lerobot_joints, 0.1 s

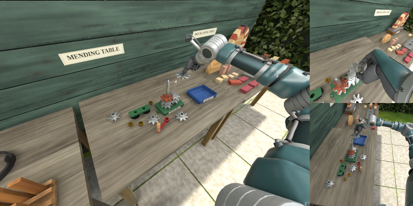R joints 117 75 -107 94 73 -61 75, 610 -417 276, 31 32 -89, 72 -69 1, 13, tips 15 28 124, 16 66 125, 7 45 63, -10 43 55, -22 42 50. Torso joints 628. Base. Head -23 42. Camera 131 -37 575, 68 -28 -68, -39 -92 0
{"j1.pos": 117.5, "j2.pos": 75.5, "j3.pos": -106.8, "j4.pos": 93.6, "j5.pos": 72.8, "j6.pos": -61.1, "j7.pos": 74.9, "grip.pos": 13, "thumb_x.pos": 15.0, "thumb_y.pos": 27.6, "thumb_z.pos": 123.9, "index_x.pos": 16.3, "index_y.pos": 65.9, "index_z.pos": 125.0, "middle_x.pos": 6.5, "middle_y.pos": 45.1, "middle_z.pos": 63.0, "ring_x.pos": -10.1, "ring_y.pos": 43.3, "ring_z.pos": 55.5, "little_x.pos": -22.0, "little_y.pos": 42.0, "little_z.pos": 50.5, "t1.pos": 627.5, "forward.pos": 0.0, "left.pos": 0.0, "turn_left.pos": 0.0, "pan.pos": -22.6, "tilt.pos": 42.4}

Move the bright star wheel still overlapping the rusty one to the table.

{"j1.pos": 115.9, "j2.pos": 82.7, "j3.pos": -106.7, "j4.pos": 96.6, "j5.pos": 72.2, "j6.pos": -58.8, "j7.pos": 71.1, "grip.pos": 0, "thumb_x.pos": 20.3, "thumb_y.pos": 64.4, "thumb_z.pos": 107.0, "index_x.pos": 21.4, "index_y.pos": 30.8, "index_z.pos": 108.0, "middle_x.pos": 6.6, "middle_y.pos": 45.2, "middle_z.pos": 63.0, "ring_x.pos": -10.2, "ring_y.pos": 43.6, "ring_z.pos": 55.3, "little_x.pos": -21.6, "little_y.pos": 42.0, "little_z.pos": 50.4, "t1.pos": 627.6, "forward.pos": -0.2, "left.pos": 0.2, "turn_left.pos": 0.0, "pan.pos": -22.7, "tilt.pos": 42.4}
